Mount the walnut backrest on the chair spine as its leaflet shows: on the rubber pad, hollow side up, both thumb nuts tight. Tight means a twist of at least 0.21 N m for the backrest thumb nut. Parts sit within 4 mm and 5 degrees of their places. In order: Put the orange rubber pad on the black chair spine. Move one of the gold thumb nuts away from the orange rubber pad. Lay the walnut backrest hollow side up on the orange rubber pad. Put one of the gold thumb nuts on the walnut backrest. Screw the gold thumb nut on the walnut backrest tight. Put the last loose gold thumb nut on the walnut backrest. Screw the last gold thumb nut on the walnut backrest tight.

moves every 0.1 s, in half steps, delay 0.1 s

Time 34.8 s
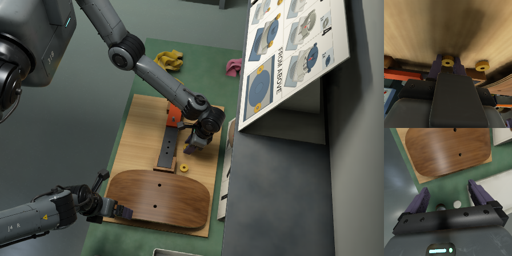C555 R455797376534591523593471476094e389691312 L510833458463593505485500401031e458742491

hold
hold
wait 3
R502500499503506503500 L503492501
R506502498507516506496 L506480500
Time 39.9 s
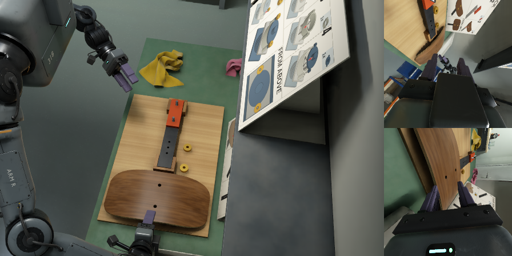C555 R481812378512550586506413550046e419728334 L460781488561538430544411490050e353717543

R498502501500500500500
hold
hold
R500504500
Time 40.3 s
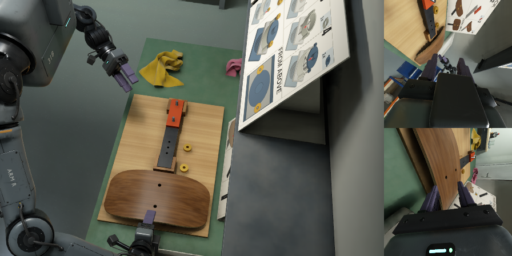C555 R481813378512550586507413550046e419727334 L460781488561538430544411490050e353717543

R501512502
R501522508
R503530514
R503534523
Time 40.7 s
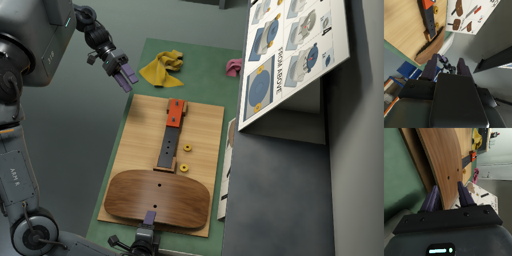C555 R481816379512550586507413550046e421728335 L460781488561538430544411490050e353717543

R504534531
R506532536
R507528540
R505522535
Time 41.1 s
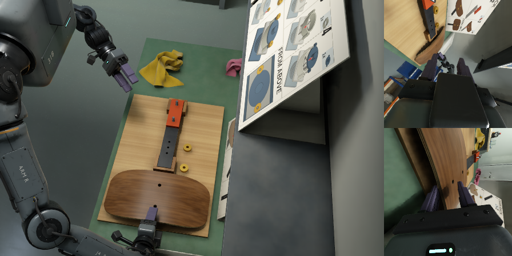C555 R482823386512550586507413549046e425732341 L460781488561538430544411490050e353717543

R502518527
R503510518 L500500500
R502506510
R501502504
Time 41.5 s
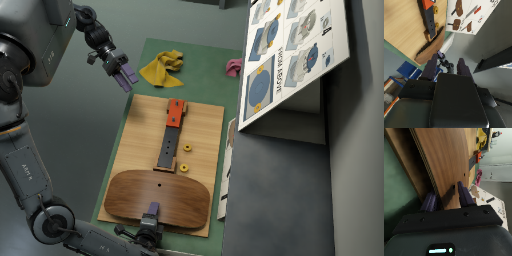C555 R483827392512550586507413550046e427735345 L460781488561538430544411490050e353717543

hold
hold
R500498500500500500460
R500496500500500500460
R500494500500500500460
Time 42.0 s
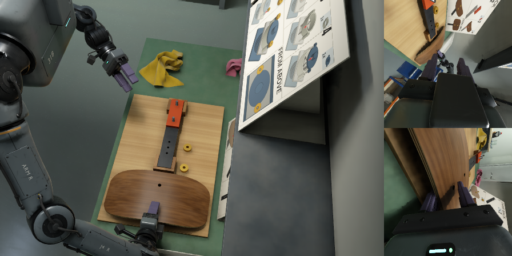C555 R483827392512550586507413550046e427735345 L460781488561538430544411490050e353717543

R500490500
R500488500500500500465
R499488498
R498480494
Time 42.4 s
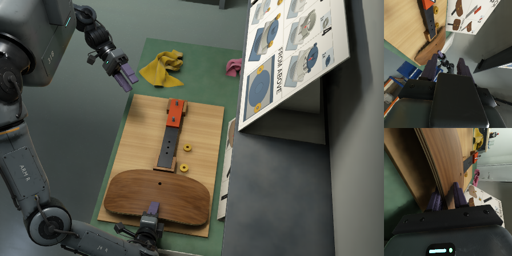C555 R483823393513548587507412547026e425734344 L460781488561538430544411490050e353717543

R499470492
R499460492 L499500498498500501500
R498454494
R497450497489502500500
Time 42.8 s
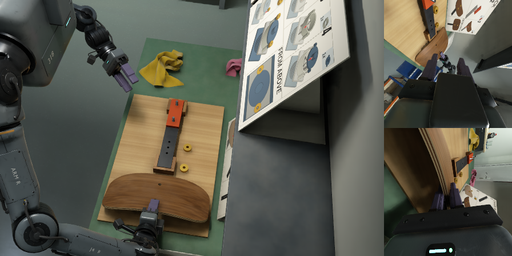C555 R483814392512549587507413548014e417732338 L460781488560537430544411490050e353717544

R496442501487502499500
R494434511480504499500
R491426516473506496500
R486422525466506490500
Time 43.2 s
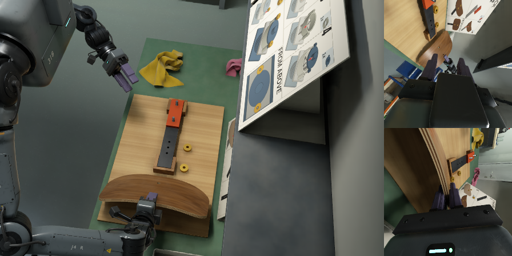C555 R482802393515560579509420559013e407729333 L460781488560537430544411490050e353717544

R486424534462504487500
R486432540459498484500
R489440541460490481500
R490452539462482481500
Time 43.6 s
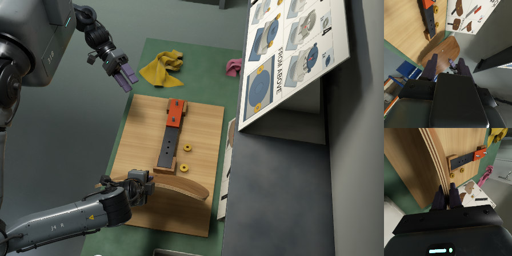C555 R479787400524580555502443582013e398722326 L460781488560537430544411490050e353717544

R495462536464476480500
R499470535467470481500
R502474532470466484500e564516520
R505478528472464485500e574502513
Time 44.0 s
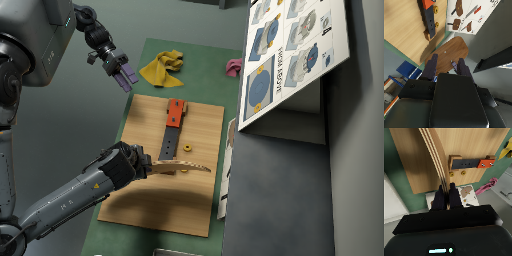C555 R477780408527589536479469593013e406724328 L460781488561537430544411490050e353717544

R508482525472460485500e581488508
R507486523475458486500e578480507
R506488521480456489500e571474506
R506490519482454488500e561470501
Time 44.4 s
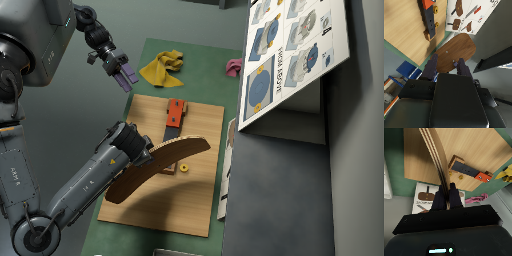C555 R479777413527593526449491585013e424723331 L460781488561537430544411490050e353717544

R507490519483452485500e552468501
R508492520485452484500e542466498
R506494521487454484500e535468497
R506496519490454480500e516478498
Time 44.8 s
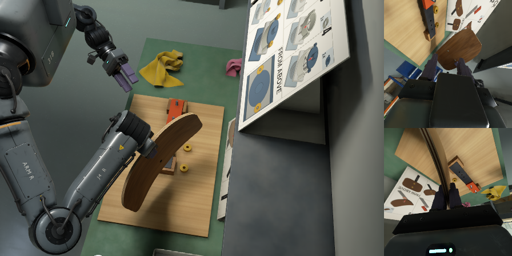C555 R480775418528593524421508561013e436716332 L460781488561537430544411490050e353717544

R506496519490454480500
R506496519491456478500
R509498522490456476500e483514500
R506500521490456476500
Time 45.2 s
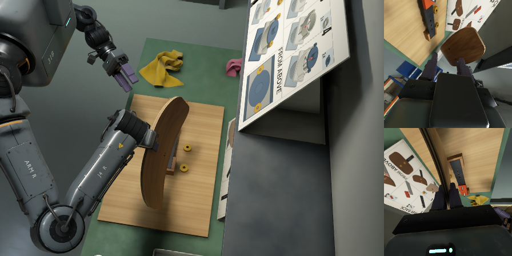C555 R482775422533590528408525529013e438714331 L460781488560537430544411490050e353717544

R509502522493458473500
R511504522494458470500
R508506520494460470500
R509508522495460467500
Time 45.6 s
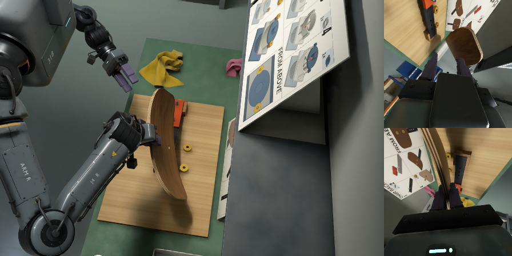C555 R484776428542583536413548492013e430717329 L460781488560537430544411490050e353717544

R510510520499462466500
R510514520502466462500
R512516519505470459500
R511520517509474458500
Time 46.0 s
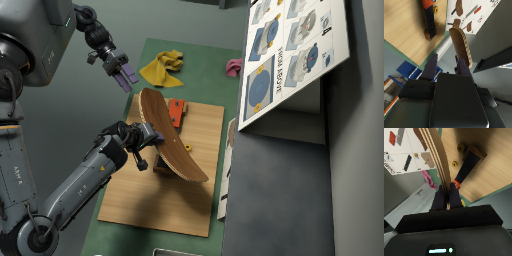C555 R486780433552570549434569471013e420719327 L460781488560537430544411490050e353717544

R512524514513478456500
R512528514518484454500
R510530513522488452500
R508530510524490458500
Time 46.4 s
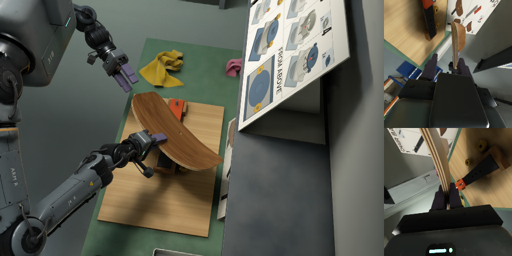C555 R489785436562548562461588472013e415723329 L460781488560537430544411490050e353717544

R506526509523492465500
R505518507518496475500
R501512504513500484500
hold
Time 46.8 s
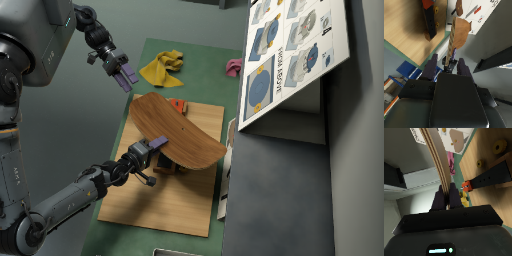C555 R490791438567522571485598484013e411731336 L460781488560537430544411490050e353717544

hold
hold
R502498499501498497500
hold
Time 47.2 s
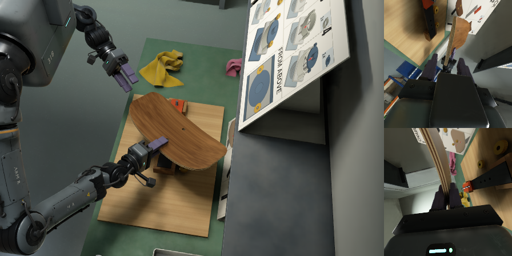C555 R490791438567522571485598484013e411731336 L460781488560537430544411490050e353717544

hold
L506502493
R500498500504500499500 L512508487
L522514474
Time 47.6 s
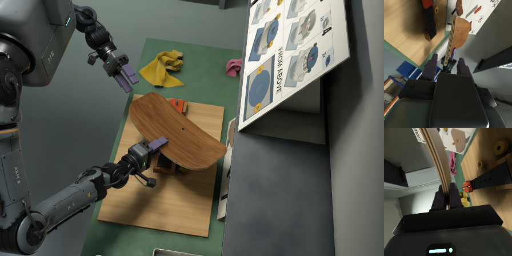C555 R490791438567521571486598485013e412731336 L461782486560537430544411490050e354718543

L533518463
L540524456
L543526451
L541524451
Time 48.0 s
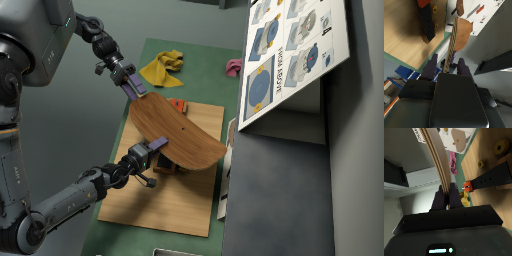C555 R490791438567521571486598485013e411731336 L468786479561537430544411491050e358725540

L538522455
L534520461
L528516467
L518510480
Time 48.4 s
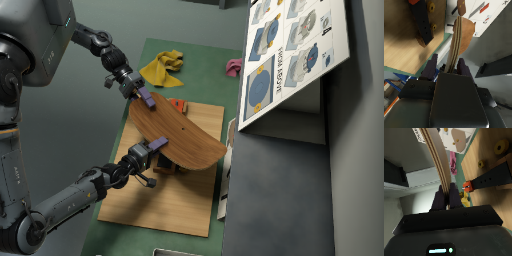C555 R490791438567521571486598485013e411731336 L476791469561537430544411491050e366734534

L510506492
L503504497
hold
hold
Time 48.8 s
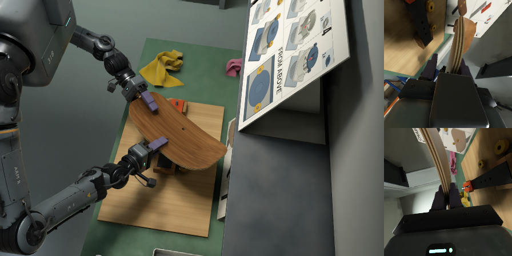C555 R490791438567521571486598485013e411731336 L478792467560537430544411490050e368737532

L500498500499500498460
L500498500499500498460
L500500500500500500460
hold
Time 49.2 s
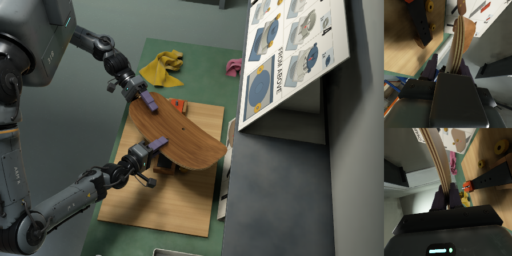C555 R490791438567521571486598485013e411731336 L478792467561537429543410491042e368737532

L502500499500500500465
hold
hold
hold
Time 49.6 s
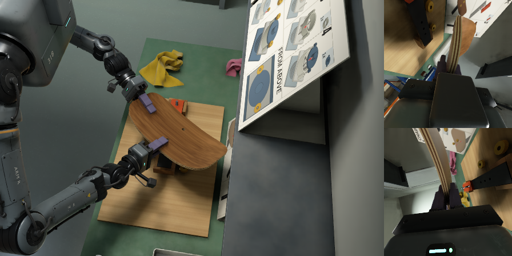C555 R490791438567521571486598484013e412731336 L478792467561537430543410490013e368737532

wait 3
R500498500500502500530
hold
R500498500502500499500
hold
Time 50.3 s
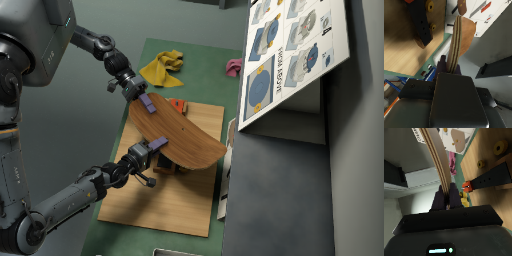C555 R490791438567522571485598484013e411731336 L478792467560537429543410490013e368737532

R500502500
hold
hold
hold
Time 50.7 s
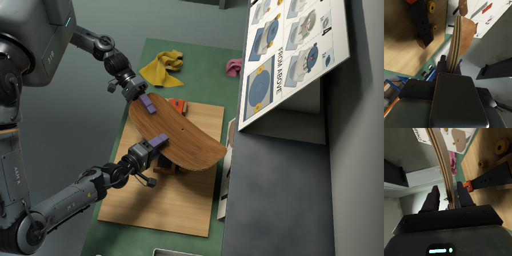C555 R490791438567521571486598485043e411731336 L478793467560538430545411490013e368737531

R496498495 L503496503
R492496490 L504496505
R484496481e493486483 L508498510
R475492476e491480478 L512498514499498496500
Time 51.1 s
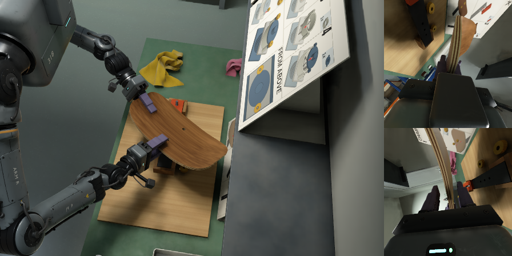C555 R489791436567521571486598485043e411731335 L478792468560538430544411490013e369737532

R470488480494498500500 L515500526500492496500
R469484493488498503500 L515504537502486495500
R478486520480496504500 L507512549506480493500
R489490548474492504500 L499516556510472492500
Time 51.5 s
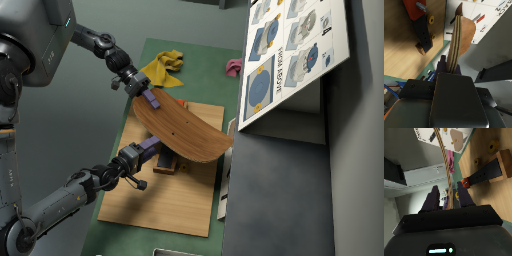C555 R482788433566527570484596478043e409726330 L481794474566539436544411491013e368737532

R503496572468490506500 L486522557511468491500
R512504588466488507500 L478524552511468491500
R518508594466486507500 L472528548511468491500
R520512593464486508500 L470530544509468490500
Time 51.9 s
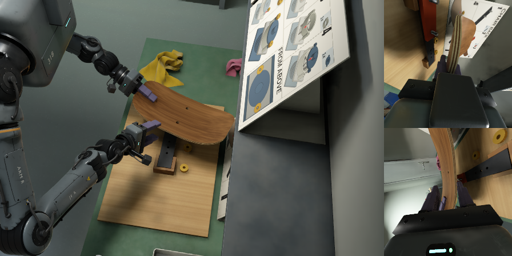C555 R483788450559546567483588455043e416729335 L478799486581541458542409492013e359730522

R521514591464486508500 L470534538509470490500
R521516589467484509500 L472536533510472492500e490488463
R520518587468484511500 L476534525509478494500e497496486
R520522587468482511500 L481532516507486495500e503502492
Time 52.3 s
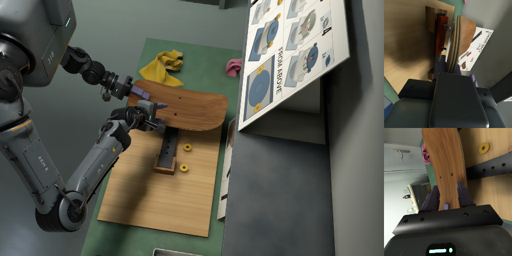C555 R488791470548565559485572432043e432737351 L471807494590539481539408494013e354726511

R519526591468480511500 L490524513502492495500e507506495
R519528589468480511500 L496514506
R514528583472482511500 L499506503
R511526569477484512500
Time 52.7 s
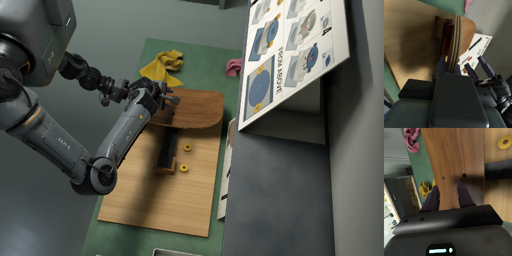C555 R492798492533583546492551414043e449739383 L469812497591539487538408494013e355727510

R507520549482488509500
R504512531487492505500
R501506513
R499502503498498501500
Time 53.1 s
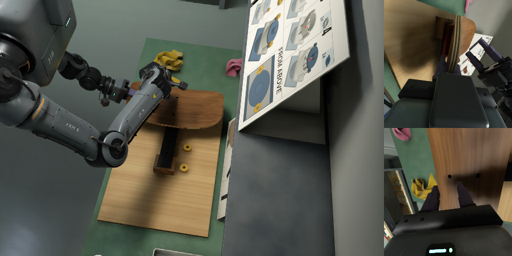C555 R493801499527588539496541409043e453737397 L469812497591539487539408494013e355727510

R500500500
hold
hold
hold
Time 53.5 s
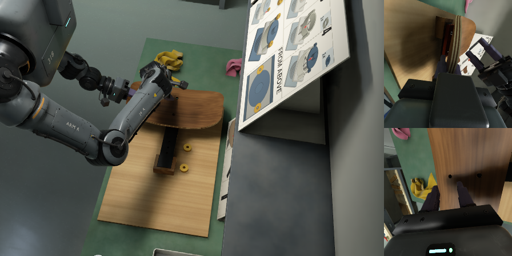C555 R493801499526588539496541409043e453737397 L469812497591539487539408494013e355727510

L502496499
L502494499
hold
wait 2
L500500500
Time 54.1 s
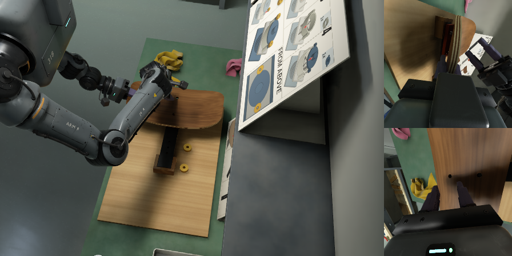C555 R493801499526588539496541409043e453737397 L469812496591539487539408494013e355727510

L500506500
L500508500
L500508500
L500508500
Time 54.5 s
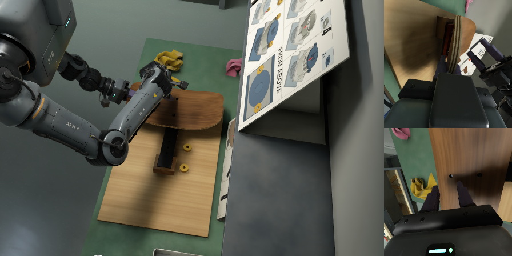C555 R493801499526588539496541409043e453737397 L469813496591539487538408494013e356727510

L501508502
L501508502
L500510500
L500510500
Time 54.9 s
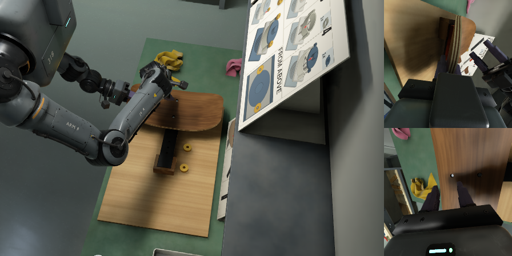C555 R493801499526588539496541409043e453737397 L469816497591539487538408494013e357728510

L502508499
L502508499
L500508500
L501508502
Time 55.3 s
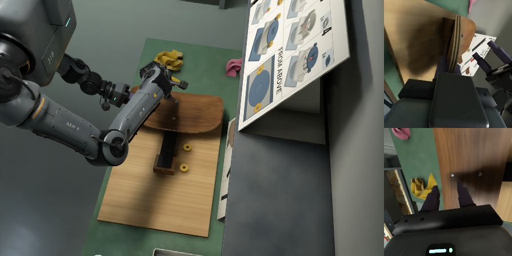C555 R493801499526588539496541409043e453737397 L469819496591539487538408494013e358730510

L500508500
L500508500
L500506500
L502506499502502499500
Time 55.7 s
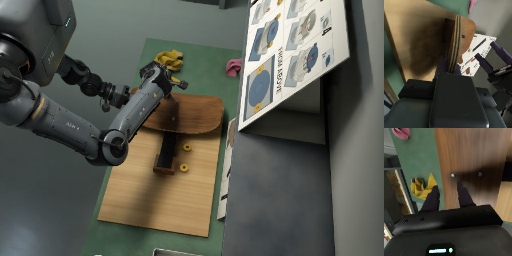C555 R493801499526588539496541409043e453737397 L469820496592538486537407495013e359731510

hold
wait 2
L502500499500500500500
hold
hold
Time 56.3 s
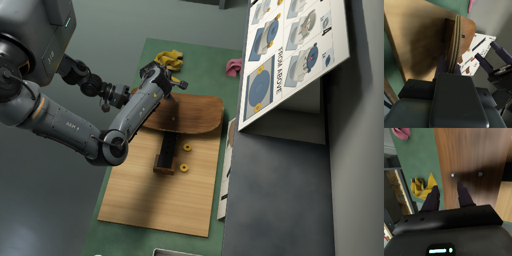C555 R493801499526588539496541409043e453737397 L469821497592537486536407495013e360732511

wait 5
L500500500500500500530
hold
hold
hold
hold
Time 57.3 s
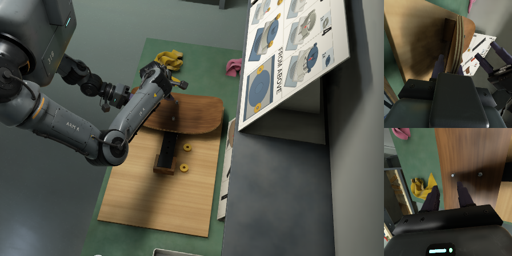C555 R493801499526588539496541409043e453737397 L469821497592537486537407495029e360732511

hold
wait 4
L500502500501500502500
hold
hold
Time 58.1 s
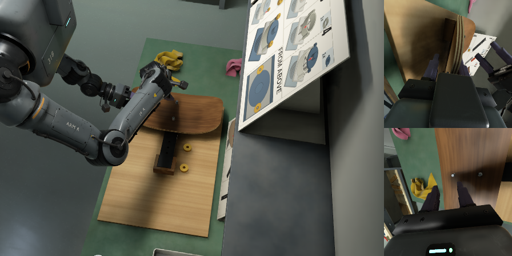C555 R493801499526588539496541409043e453737397 L469821497592537486537407494043e360732511

R500496489 L492498501
R498492475497502499500 L481494501
R495490455496504500500 L463488504
R492488438495504498500 L449480508
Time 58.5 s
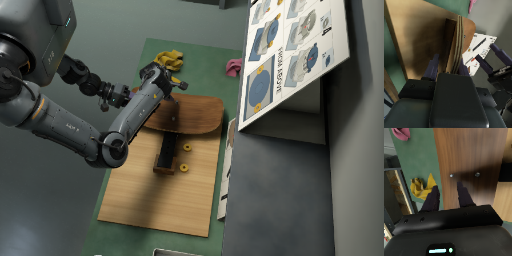C555 R493800497527588538496541409043e452738395 L467820497592538486537407494043e359730511

R490486422493504499500 L437472510
R489486409493506499500 L435464509
R489486403492506497500 L444454505499500503500
R491490407490504497500 L459450499498502505500
